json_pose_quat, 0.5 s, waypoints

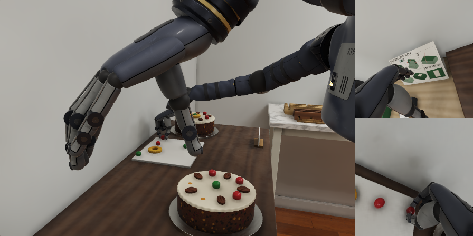R 643 -525 27, 1 0 -100, 94 -34 1, 7, tips 15 30 125, 16 61 126, 6 43 74, -10 40 66, -21 39 60. L 457 405 330, 0 0 -100, -95 -31 0, 96, tips 15 12 123, 21 -106 124, 4 -106 125, -13 -107 122, -28 -104 102. Base. Camera 371 680 440, 16 -95 -26, -98 -17 1
{"right": {"position": [0.643, -0.525, 0.027], "rotation": [0.003, 0.818, 0.575, 0.002], "gripper": 0.007, "thumb": [0.015, 0.030, 0.125], "index": [0.016, 0.061, 0.126], "middle": [0.006, 0.043, 0.074], "ring": [-0.010, 0.040, 0.066], "little": [-0.021, 0.039, 0.060]}, "left": {"position": [0.457, 0.405, 0.330], "rotation": [0.000, -0.809, 0.588, -0.002], "gripper": 0.096, "thumb": [0.015, 0.012, 0.123], "index": [0.021, -0.106, 0.124], "middle": [0.004, -0.106, 0.125], "ring": [-0.013, -0.107, 0.122], "little": [-0.028, -0.104, 0.102]}, "base": [0.000, 0.000, 0.000]}

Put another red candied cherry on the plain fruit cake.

{"right": {"position": [0.641, -0.519, 0.045], "rotation": [0.002, 0.814, 0.581, 0.001], "gripper": 0.000, "thumb": [0.016, 0.040, 0.123], "index": [0.017, 0.052, 0.124], "middle": [0.006, 0.044, 0.069], "ring": [-0.010, 0.040, 0.060], "little": [-0.021, 0.039, 0.055]}}
